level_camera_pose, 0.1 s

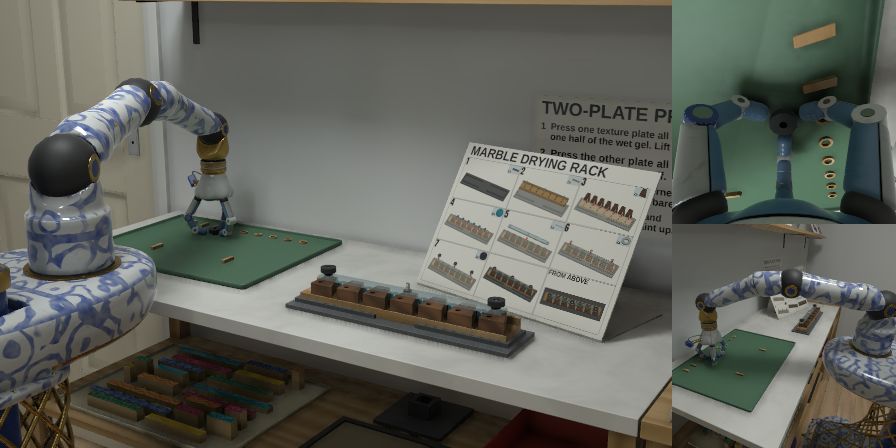R -288 592 2133, -1 100 0, 98 1 20, 38, tips 0 -27 132, 24 14 132, -23 14 132. Base. Camera 597, 0 26 97, 100 1 0
R428648783499600500598501520038t500500500i500500500m500500500 B500500500

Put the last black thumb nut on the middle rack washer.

R428648783499600500598501520027t500509500i493496500m507496500
